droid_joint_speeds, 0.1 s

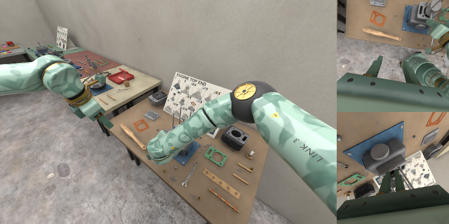R joints 101 -7 -134 92 -158 91 -41, 527 -24 135, 71 -24 -66, 58 74 35, 12. L joints 121 56 -115 112 -104 78 -13, 486 239 301, 19 -18 -96, -70 -72 0, 55. Torso joints 336. Base. Head 0 41. Camera 151 0 640, 75 0 -66, 0 -100 0

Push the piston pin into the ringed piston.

[-0.04, 0.07, 0.04, -0.02, -0.06, 0.00, -0.07, 1.00, 0.01, 0.01, 0.00, 0.00, 0.01, 0.01, -0.01, 0.50, -0.004, 0.000, 0.000, 0.00, 0.00, 0.00]
